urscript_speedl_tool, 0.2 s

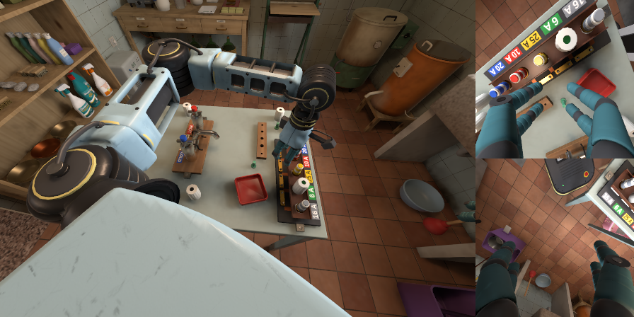R 454 289 20, 0 100 0, -54 0 84, 112, tips 19 -66 131, 19 66 131, -19 66 131, -19 -66 131. L 152 405 278, 0 100 -1, -65 0 -76, 34, tips 18 25 131, 19 -25 131, -19 -26 131, -19 26 131. Base. Head 35 57. Camera 543, 0 84 54, 100 0 0

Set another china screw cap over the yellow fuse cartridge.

speedl(in_tool([0.001, 0.002, -0.001, 0.00, 0.00, 0.00]), a=5) # right
rq_move(0) # right
set_thumb([0.000, 0.000, 0.000]) # right
set_index([0.000, 0.000, 0.000]) # right
set_middle([0.000, 0.000, 0.000]) # right
set_ring([0.000, 0.000, 0.000]) # right
speedl(in_tool([-0.220, -0.075, -0.035, 0.02, -0.02, -1.22]), a=5) # left
rq_move(175) # left
set_thumb([0.000, 0.000, 0.000]) # left
set_index([0.000, 0.000, 0.000]) # left
set_middle([0.000, 0.000, 0.000]) # left
set_ring([0.000, 0.000, 0.000]) # left
set_base([0.000, 0.000, 0.00])
set_head([0.00, 0.00])
